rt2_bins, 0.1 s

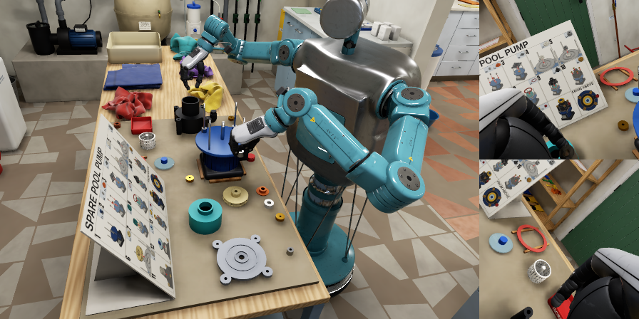R 427 -389 213, -1 0 -100, 100 -1 -1, 10, tips 15 29 124, 16 65 125, 6 43 74. L 512 58 221, -9 -33 -94, -97 26 0, 5, tips 15 -32 124, 16 -59 126, 7 -45 62. Base. Camera 954 649 735, -48 -65 -59, -83 55 7

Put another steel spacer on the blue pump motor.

0 128 128 128 128 128 128 229 128 128 128 128 128 128 128 128 128 129 106 135 128 127 125 255 128 128 128 128 128 128 128 128 128 128 128 128
